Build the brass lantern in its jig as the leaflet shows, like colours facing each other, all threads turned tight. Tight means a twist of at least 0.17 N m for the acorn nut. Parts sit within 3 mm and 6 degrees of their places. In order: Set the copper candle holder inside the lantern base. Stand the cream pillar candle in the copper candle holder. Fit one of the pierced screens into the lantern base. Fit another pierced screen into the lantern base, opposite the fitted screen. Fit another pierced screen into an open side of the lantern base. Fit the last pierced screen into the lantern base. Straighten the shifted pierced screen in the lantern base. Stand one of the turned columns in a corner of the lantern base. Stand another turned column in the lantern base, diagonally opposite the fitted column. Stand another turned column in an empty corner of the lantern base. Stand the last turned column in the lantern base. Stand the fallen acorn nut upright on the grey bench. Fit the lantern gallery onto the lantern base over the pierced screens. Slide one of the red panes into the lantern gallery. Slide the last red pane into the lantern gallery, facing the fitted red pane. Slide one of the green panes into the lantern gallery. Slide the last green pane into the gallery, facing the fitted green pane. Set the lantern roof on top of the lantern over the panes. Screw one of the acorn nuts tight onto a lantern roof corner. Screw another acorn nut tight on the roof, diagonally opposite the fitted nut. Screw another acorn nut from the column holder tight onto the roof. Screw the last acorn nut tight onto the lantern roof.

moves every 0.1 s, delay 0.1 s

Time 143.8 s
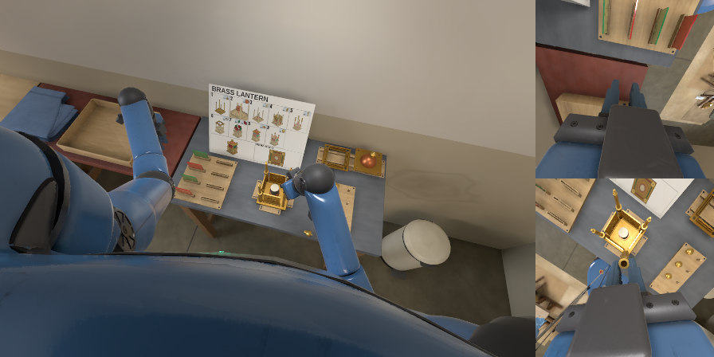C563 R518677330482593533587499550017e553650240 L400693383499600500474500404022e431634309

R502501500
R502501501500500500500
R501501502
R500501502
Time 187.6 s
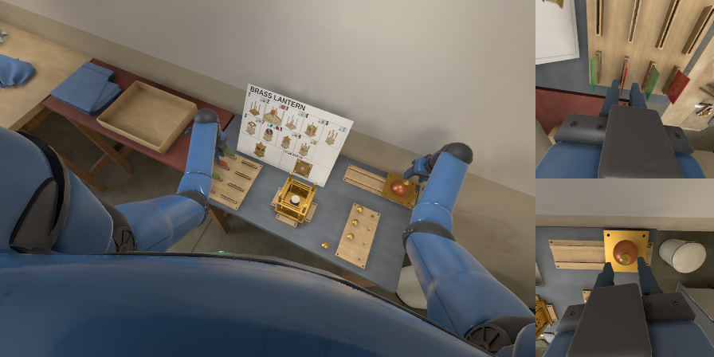C563 R637703352506598520597499474044e587632277 L451711379499600500455499410022e451642300

hold
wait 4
L500507501501500499500
L500514501
L500516501
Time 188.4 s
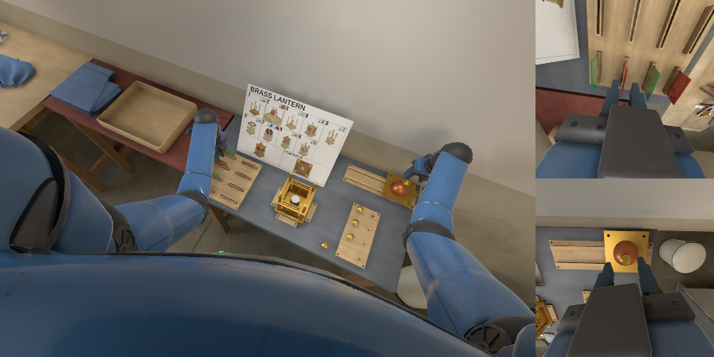C563 R637703352506598520597499474044e588632277 L451712379500600500455500410022e451642300

L500515501
L500509500
hold
hold
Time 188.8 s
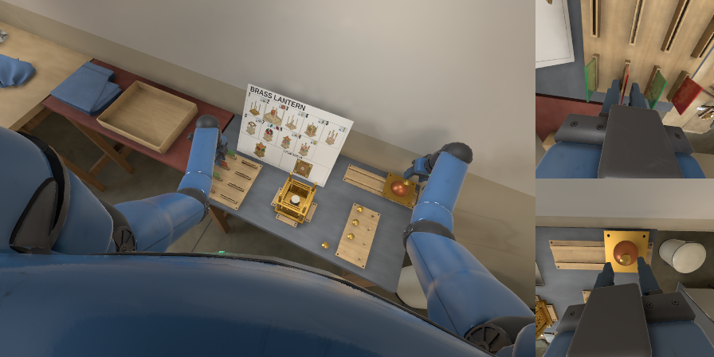C563 R637703352506598520597499474044e588632277 L451718379500600500455500410022e451641301

L500499500500500500493
hold
hold
hold
L500500500500500500494
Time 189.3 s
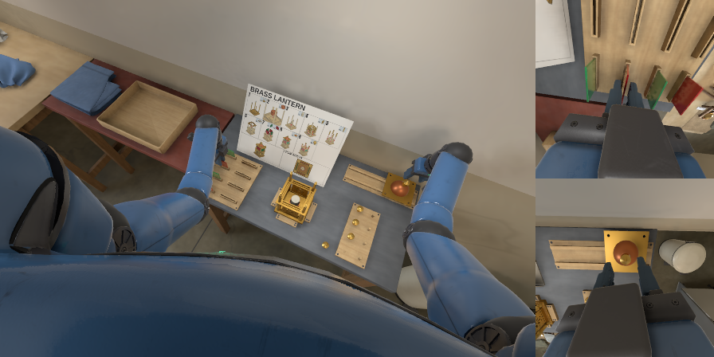C563 R637703352506598520597499474044e588632277 L451718379500600500455500410015e451641301

hold
L500500500500500500497
hold
L499500500500500500497
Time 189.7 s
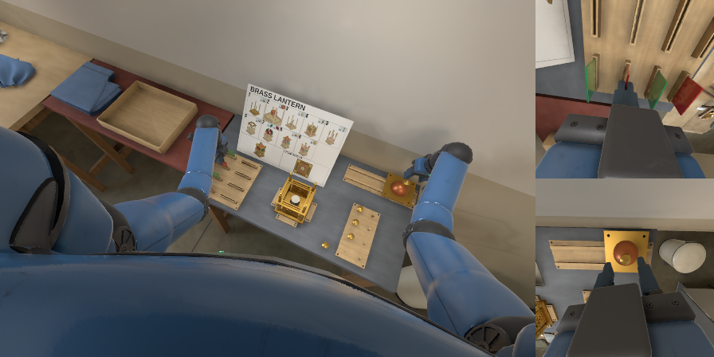C563 R637703352506598520597499474044e588632277 L451718380500600500455500410003e451641301

hold
hold
L500500499500500500504
hold
hold
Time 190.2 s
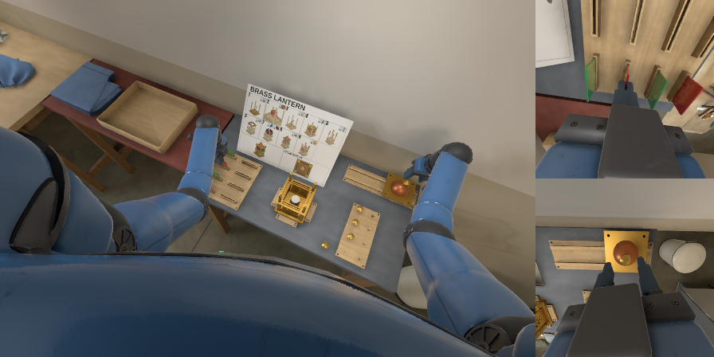C563 R637703352506598520597499474044e588632277 L451718379500600500455500410002e451641301

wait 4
L500500500
hold
hold
L500489500
L501476500
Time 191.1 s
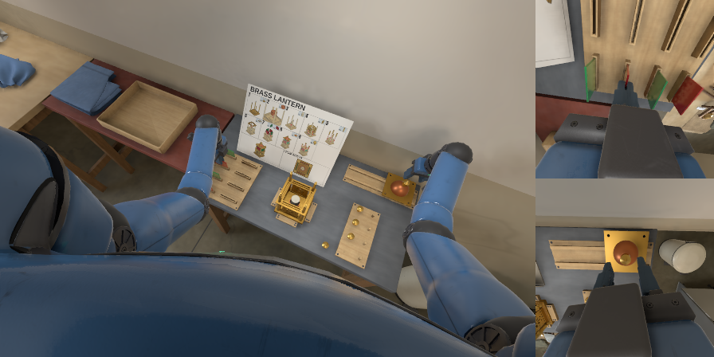C563 R637703352506598520597499474044e588632277 L451718379500600500455500410002e451641301

L508463498
L517456495
L531461491
L543472488
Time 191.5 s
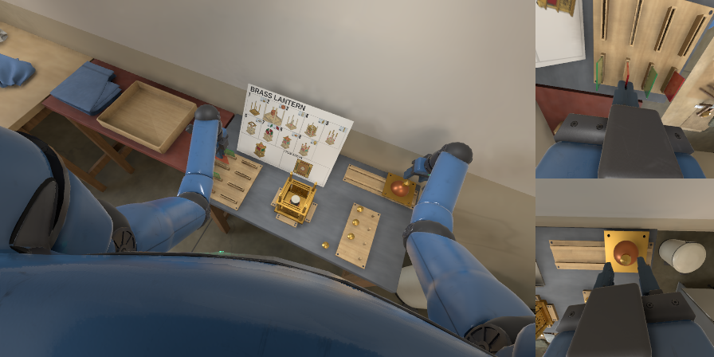C563 R637703352506598520597499474044e588632277 L454703378500600501455501410002e453642298

L550484486
R500500500 L553492486
L554495487
L554495486
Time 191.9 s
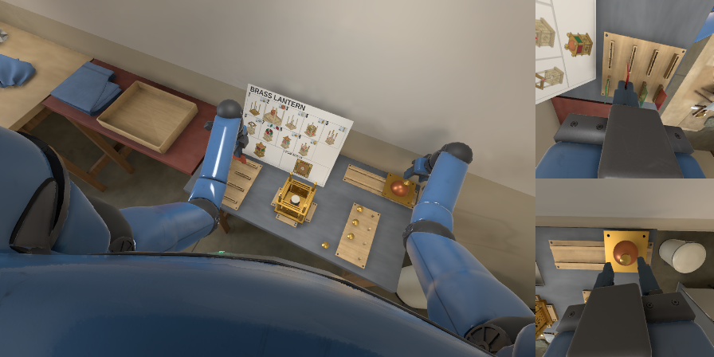C563 R637703352506598520597499474044e588632277 L475695373500600501455500410002e459644295

L554494486
L554494486
L553495486
L553495486
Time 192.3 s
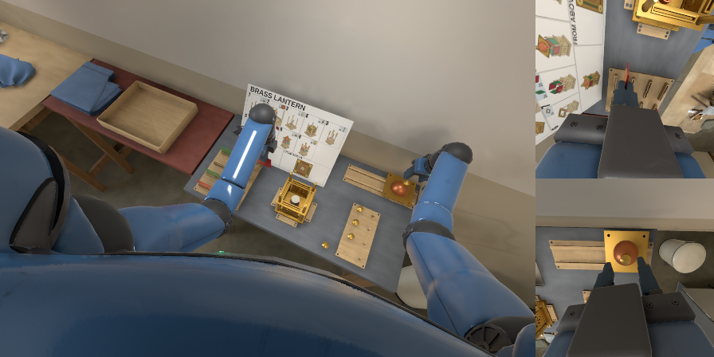C563 R637703352506598520597499474044e588632277 L500693367500600501455500410002e467643294

L553495486
L552495486
L547495484
L539495480
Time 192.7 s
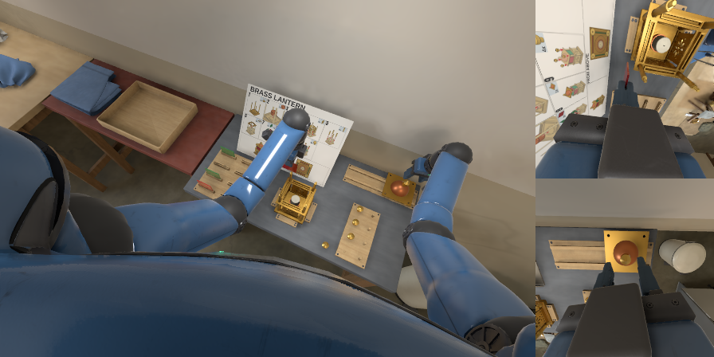C563 R637703352506598520597499474044e588632277 L523691360500600500455500410002e477640295

L521497475
L504500473
L495505477
L493509485
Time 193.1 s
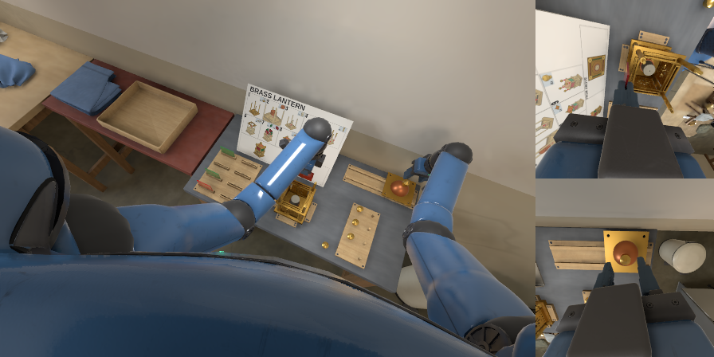C563 R637703352506598520597500474044e587632277 L533690350500600501455500410002e479640291

L496507493
hold
hold
hold
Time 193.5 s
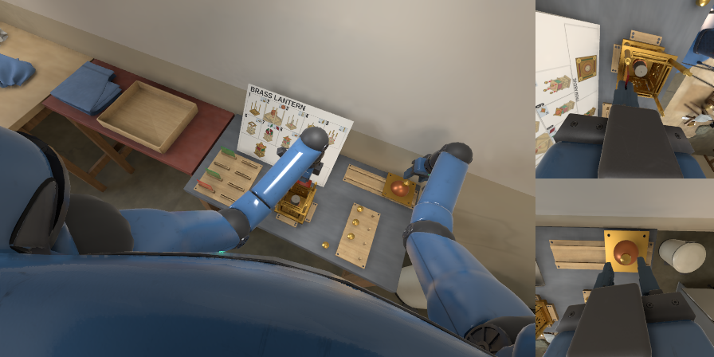C563 R637703352506598520597499474044e588632277 L532692346500600500456500410002e478642288

hold
hold
L499499500
hold
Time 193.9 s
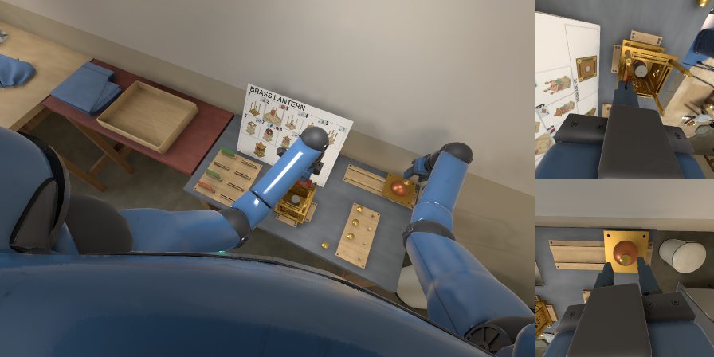C563 R637703352506598520597499474044e588632277 L532692346500600500455500410002e477642288

hold
hold
hold
hold
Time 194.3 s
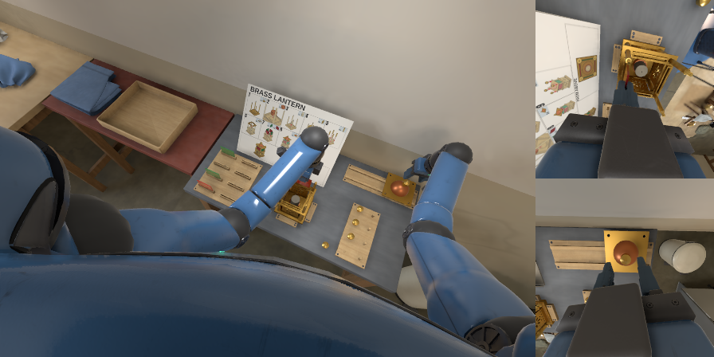C563 R637703352506598520597499474044e588632277 L532692346500600500455500410002e477642288

hold
L500500500
L500502501
L501503501
L501504501
L500504500
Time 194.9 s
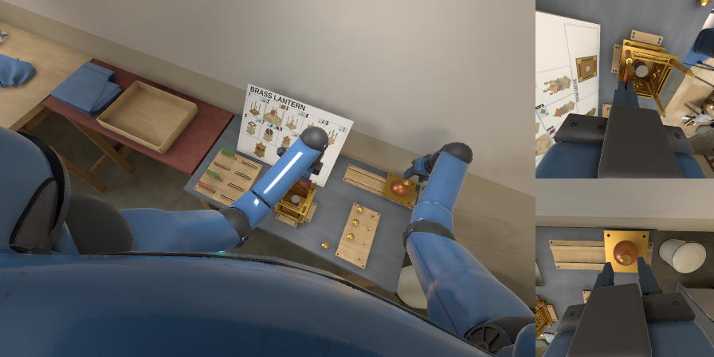C563 R637703352506598520597499474044e588632277 L532693346500600500455500410002e478642288

L499504500
L499504500
L500505499
hold
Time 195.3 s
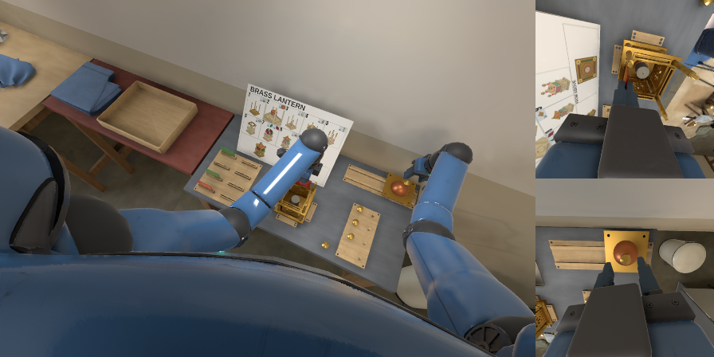C563 R637703352506598520597499474044e588632277 L532695347500600500456500410002e477642288

L500501500
L500500500500500500511
hold
hold
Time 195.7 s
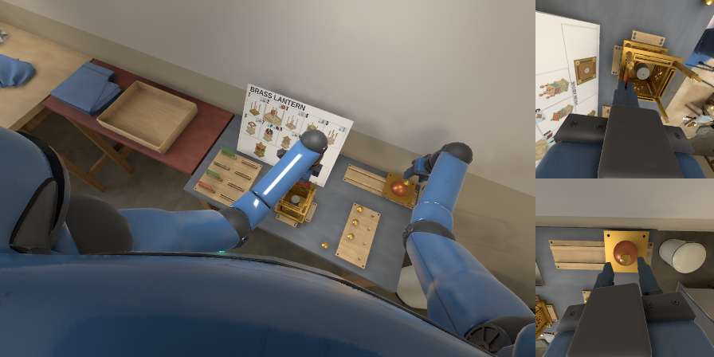C563 R637703352506598520597499474044e588632277 L532696346500600500456500410002e477642288

hold
hold
hold
hold
